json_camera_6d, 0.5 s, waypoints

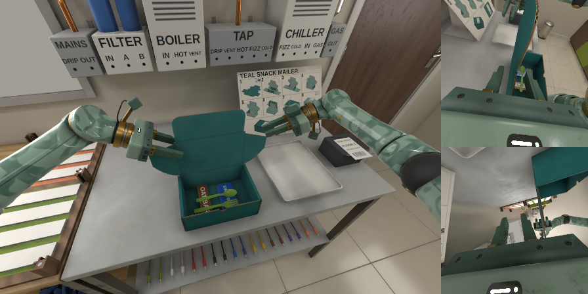R 163 -58 606, -89 35 30, 2 67 -74, 27. L -121 3 492, 84 24 48, 23 65 -73, 44. Base. Head -14 42. Camera 1315, 0 -74 -67
{"right": {"position": [0.163, -0.058, 0.606], "rotation": [0.461, 0.650, 0.603, 0.020, 0.672, -0.740], "gripper": 0.027}, "left": {"position": [-0.121, 0.003, 0.492], "rotation": [0.490, -0.722, -0.489, 0.228, 0.647, -0.728], "gripper": 0.044}, "base": [0.000, 0.000, 0.000], "head": [-0.243, 0.735]}

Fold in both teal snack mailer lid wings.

{"right": {"position": [0.163, -0.058, 0.605], "rotation": [0.466, 0.640, 0.610, 0.021, 0.682, -0.731], "gripper": 0.027}, "left": {"position": [-0.120, 0.003, 0.490], "rotation": [0.494, -0.721, -0.485, 0.236, 0.649, -0.723], "gripper": 0.044}, "base": [0.000, 0.000, 0.000], "head": [-0.242, 0.734]}
